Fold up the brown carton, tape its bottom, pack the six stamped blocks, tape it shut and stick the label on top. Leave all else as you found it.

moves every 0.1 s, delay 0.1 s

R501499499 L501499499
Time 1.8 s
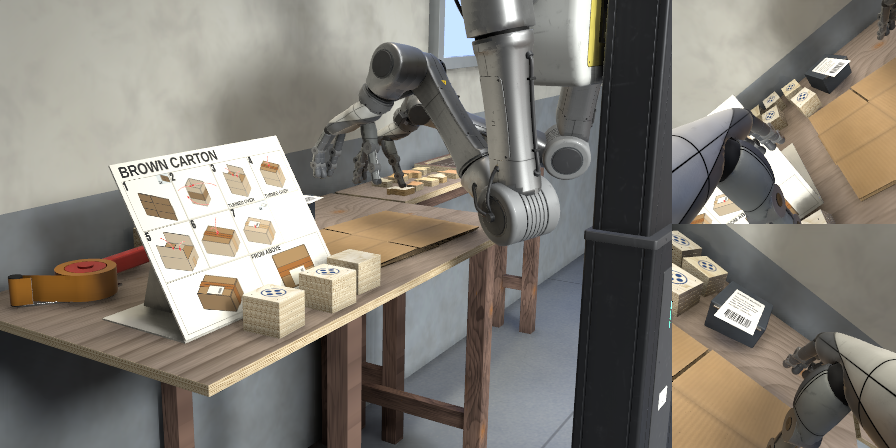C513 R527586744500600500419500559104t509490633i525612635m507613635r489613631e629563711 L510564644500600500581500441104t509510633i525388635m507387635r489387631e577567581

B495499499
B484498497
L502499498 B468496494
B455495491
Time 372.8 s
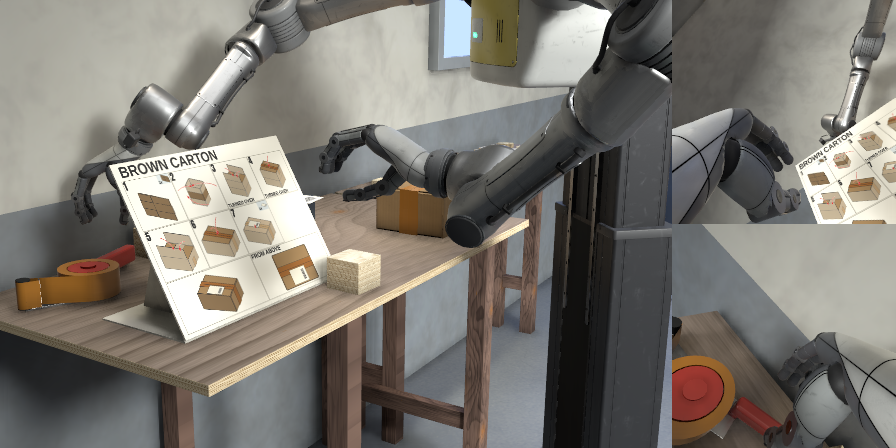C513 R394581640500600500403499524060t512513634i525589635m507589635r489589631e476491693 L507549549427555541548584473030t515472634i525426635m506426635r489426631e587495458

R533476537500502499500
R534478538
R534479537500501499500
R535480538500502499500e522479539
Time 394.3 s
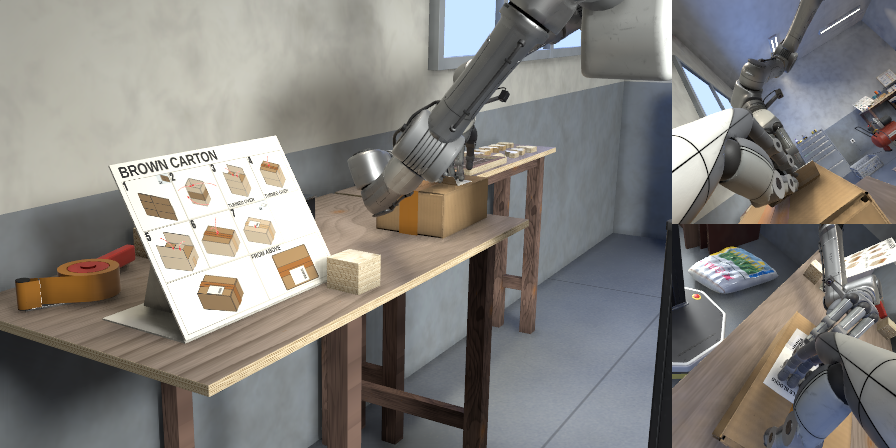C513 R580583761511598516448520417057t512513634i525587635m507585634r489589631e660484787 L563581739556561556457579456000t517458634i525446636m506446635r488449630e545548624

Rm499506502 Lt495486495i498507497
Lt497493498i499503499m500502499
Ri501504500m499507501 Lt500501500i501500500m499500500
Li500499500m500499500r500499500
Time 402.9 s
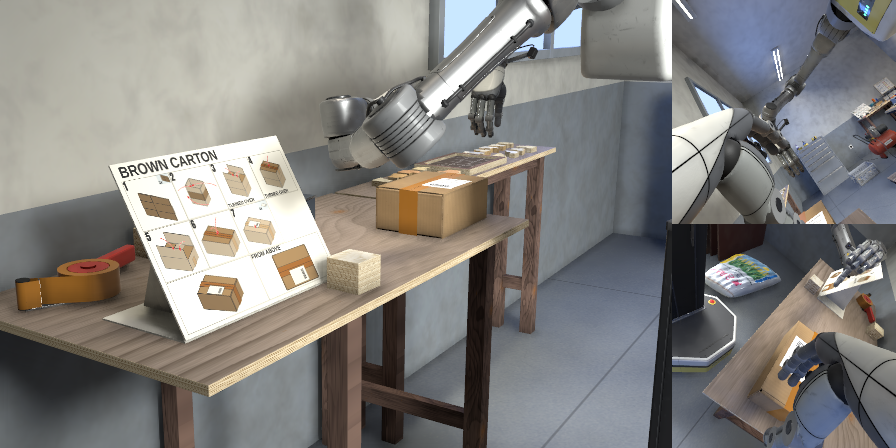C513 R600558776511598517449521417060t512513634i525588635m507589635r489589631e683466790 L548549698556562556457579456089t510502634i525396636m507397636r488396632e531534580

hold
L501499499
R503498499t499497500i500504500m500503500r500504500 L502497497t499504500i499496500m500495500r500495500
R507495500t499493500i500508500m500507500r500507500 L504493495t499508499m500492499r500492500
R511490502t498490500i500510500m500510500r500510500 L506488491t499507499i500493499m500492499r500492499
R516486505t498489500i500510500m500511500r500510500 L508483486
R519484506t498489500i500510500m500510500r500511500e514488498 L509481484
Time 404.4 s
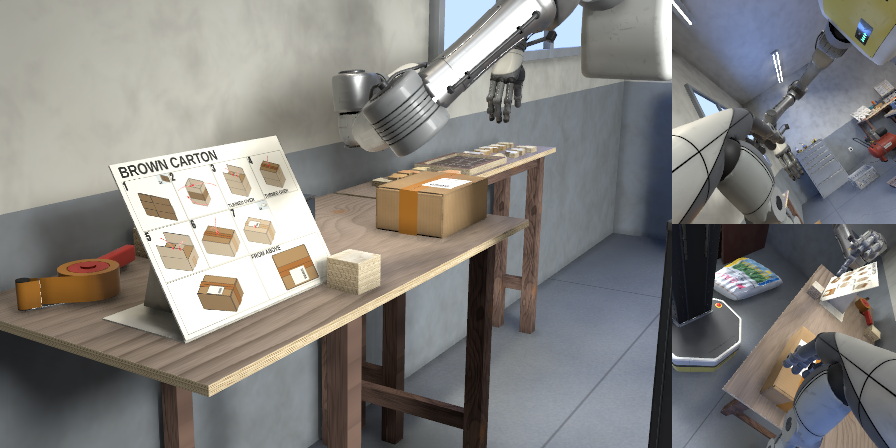C513 R612548780511598517449521417104t509490633i525613635m507613636r489613631e696458788 L554536688556562556456579456104t509510633i525388635m507388635r488387631e531527569

hold
hold
hold
hold
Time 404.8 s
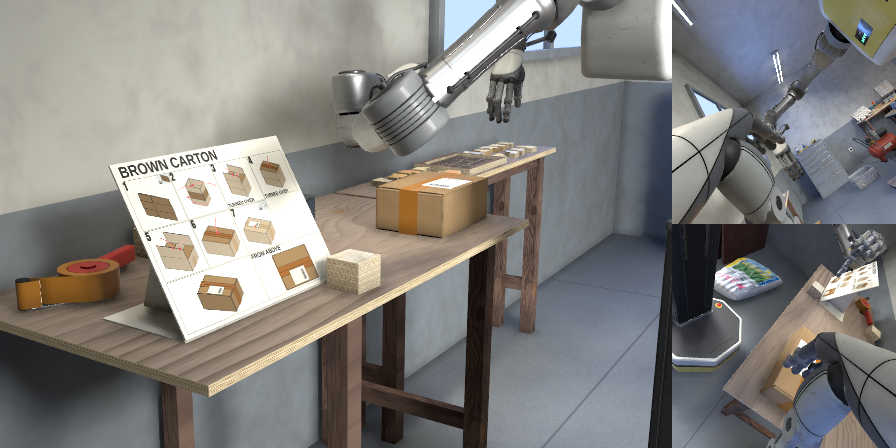C513 R612548780511598517449521417104t509490633i525613635m507613636r489613631e696458788 L554536688556562556456579456104t509510633i525388635m507388635r488387631e531527569

hold
hold
hold
hold
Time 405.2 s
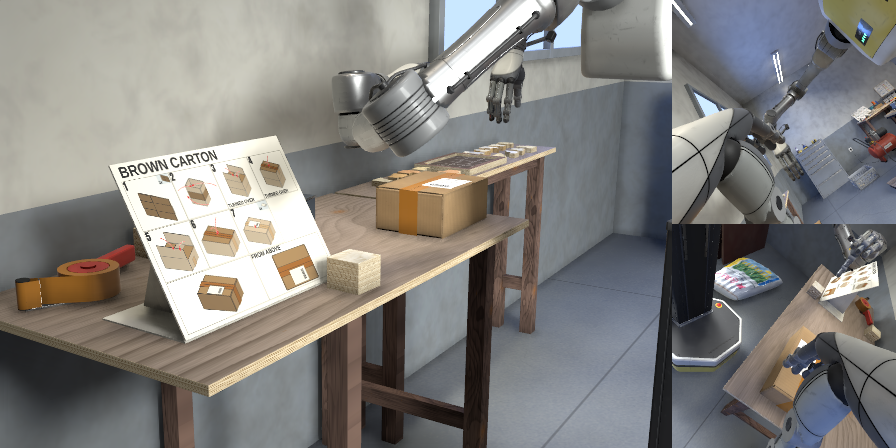C513 R612548780511598517449521417104t509490633i525613635m507613636r489613631e696458788 L554536688556562556457579456104t509510633i525388635m507388635r488387631e531527569

done
